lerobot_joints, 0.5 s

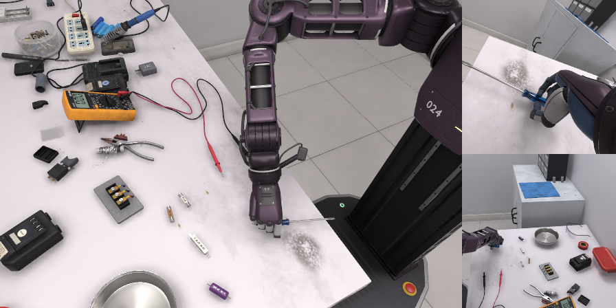R joints 85 40 -115 103 91 -27 0, 451 -35 776, -16 9 -98, 49 87 0, 3, tips 14 27 90, 17 48 92, 6 37 54, -8 33 50, -18 34 44. Torso joints 590. Camera 732 208 1437, -34 -54 -77, -88 46 7
{"j1.pos": 85.4, "j2.pos": 40.0, "j3.pos": -114.7, "j4.pos": 102.7, "j5.pos": 91.3, "j6.pos": -26.7, "j7.pos": -0.3, "grip.pos": 4, "thumb_x.pos": 13.9, "thumb_y.pos": 27.0, "thumb_z.pos": 89.9, "index_x.pos": 16.6, "index_y.pos": 48.5, "index_z.pos": 91.8, "middle_x.pos": 5.8, "middle_y.pos": 36.6, "middle_z.pos": 54.3, "ring_x.pos": -8.2, "ring_y.pos": 33.3, "ring_z.pos": 49.6, "little_x.pos": -18.0, "little_y.pos": 33.9, "little_z.pos": 44.3, "t1.pos": 590.1}

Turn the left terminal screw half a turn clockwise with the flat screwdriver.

{"j1.pos": 98.9, "j2.pos": 42.7, "j3.pos": -114.5, "j4.pos": 113.1, "j5.pos": 65.2, "j6.pos": -38.8, "j7.pos": 21.6, "grip.pos": 0, "thumb_x.pos": 15.3, "thumb_y.pos": 35.6, "thumb_z.pos": 86.5, "index_x.pos": 17.3, "index_y.pos": 40.4, "index_z.pos": 86.9, "middle_x.pos": 5.7, "middle_y.pos": 37.0, "middle_z.pos": 53.6, "ring_x.pos": -8.2, "ring_y.pos": 34.2, "ring_z.pos": 47.8, "little_x.pos": -18.1, "little_y.pos": 35.2, "little_z.pos": 42.6, "t1.pos": 589.8}
